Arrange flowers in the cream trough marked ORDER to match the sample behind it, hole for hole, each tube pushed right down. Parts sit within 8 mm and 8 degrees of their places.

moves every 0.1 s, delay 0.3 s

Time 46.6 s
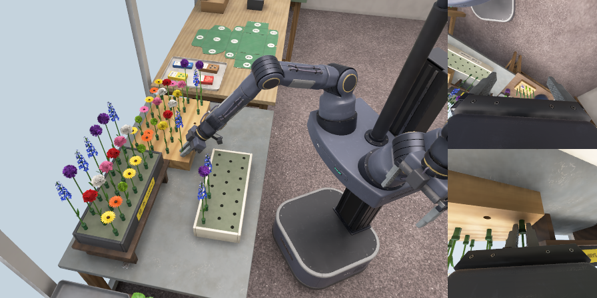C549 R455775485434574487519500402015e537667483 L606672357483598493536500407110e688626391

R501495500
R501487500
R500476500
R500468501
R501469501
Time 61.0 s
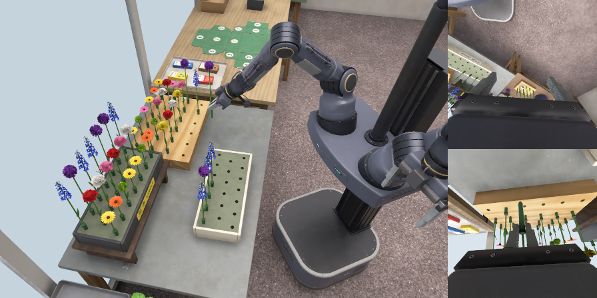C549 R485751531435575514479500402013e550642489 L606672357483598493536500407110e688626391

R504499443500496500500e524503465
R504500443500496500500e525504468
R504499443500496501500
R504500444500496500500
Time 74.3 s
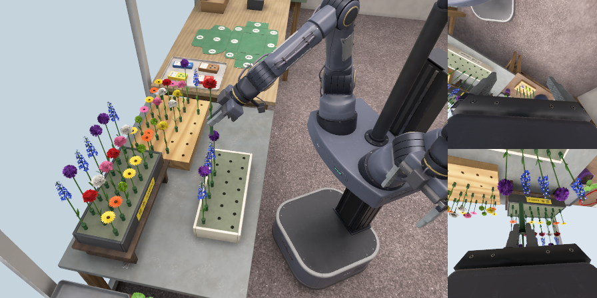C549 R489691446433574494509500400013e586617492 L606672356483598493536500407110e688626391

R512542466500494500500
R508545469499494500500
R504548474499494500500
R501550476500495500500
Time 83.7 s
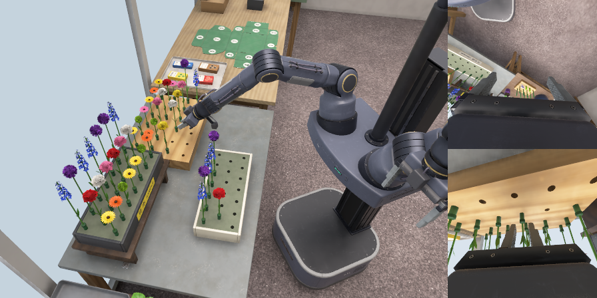C549 R451767520437575522467500406026e536664488 L606672357483598493536500407110e688626391

R497503501
hold
hold
hold
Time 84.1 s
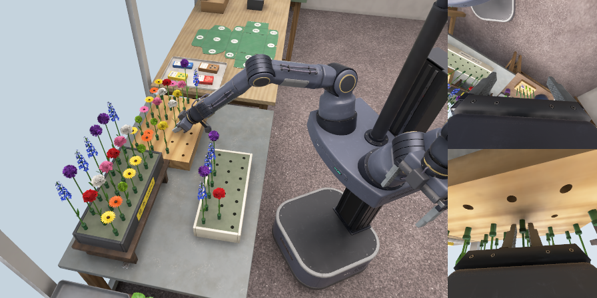C549 R445775523437575522467500406016e532673494 L606672357483598493536500407110e688626391

hold
hold
R501499500500500501497
hold
R501499500
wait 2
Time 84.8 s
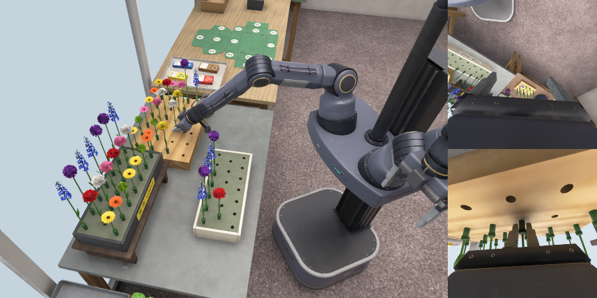C549 R444775523437574522467500406016e532673493 L606672357483598493536500407110e688626391

hold
R501495500
R501486500
R500476500
R500468500
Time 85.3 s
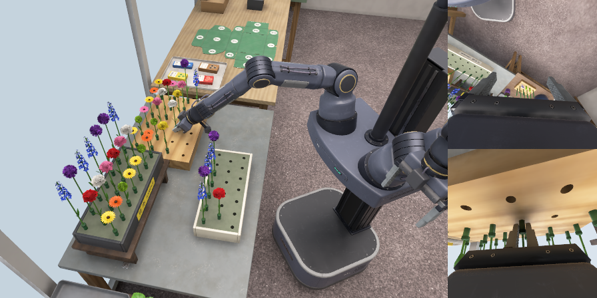C549 R445775523437574522467500406014e532674493 L606672357483598493536500407110e688626391

R501469501
R501475500
R501485501
hold
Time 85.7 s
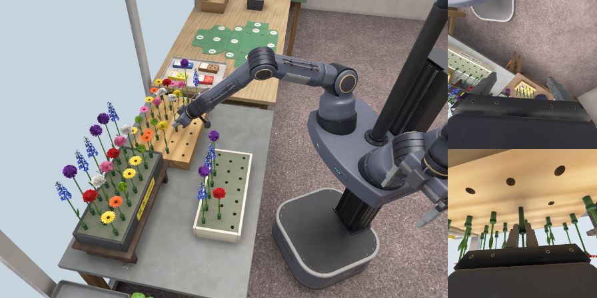C549 R444765523436574522467500406013e534666496 L606672357483598493536500407110e688626391

R501498501
hold
hold
R502492499
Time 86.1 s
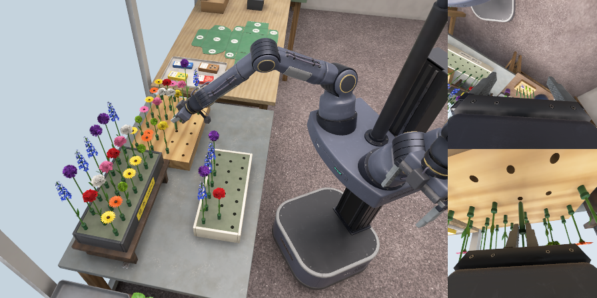C549 R444760523437574522467500406013e536660499 L606672357483598493536500407110e688626391

R506485497
R516479488
R529478478
R539481468500499500500
R543487466
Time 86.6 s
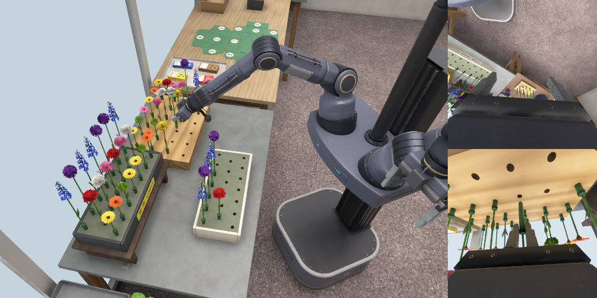C549 R446756522436574522467500406013e537658498 L606672357483598493536500407110e688626391

R545491465500499499500
R545493465500498500500
R545495465500497500500
R544496464500496500500
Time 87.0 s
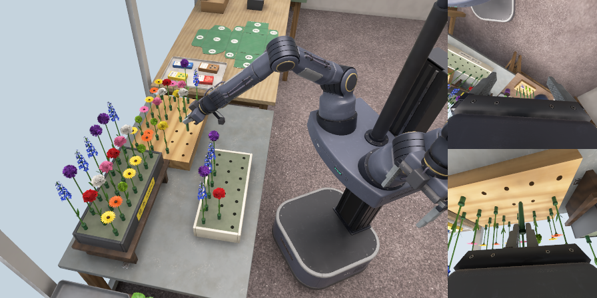C549 R461749509436574521468500405013e547649482 L606672357483598493536500407110e688626391

R544496463500496500500e543497462
R543497462500496500500e544499465
R542498460500494499500e545500470
R539499457500493499500e544500475
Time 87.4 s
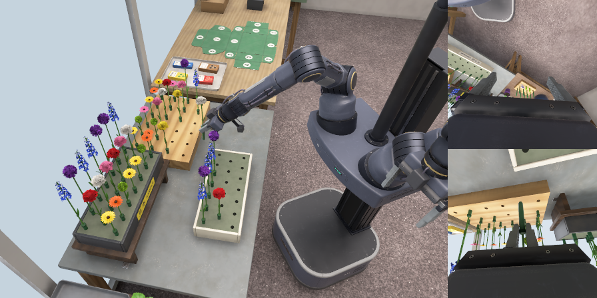C549 R480747493435574518473500404013e563645464 L606672356483598493536500407110e688626391

R535500454500493500500e543500480
R530501452500493500500e538500485
R523502449500492500500
R517502445500492500500
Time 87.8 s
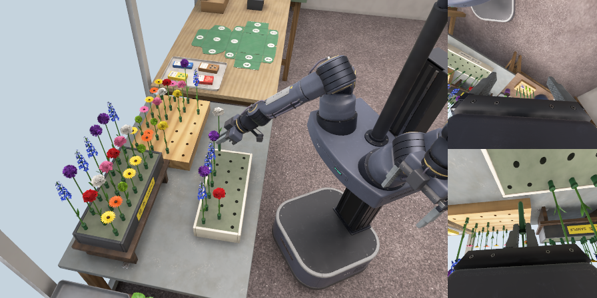C549 R496746476434574513481500402013e581645451 L606672356483598493536500407110e688626391

R509503443499492500500
R502504444499491500500
R494506445500491500500
R488508445500492500500
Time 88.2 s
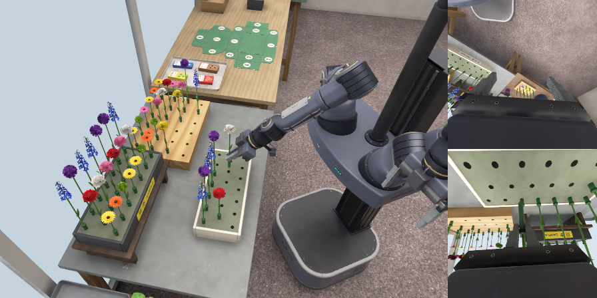C549 R505747454433574506492500400013e595646445 L606672356483598493536500407110e688626391

R484512450500493500500
R484515457499494500500
R488516472499495500500
R494514487
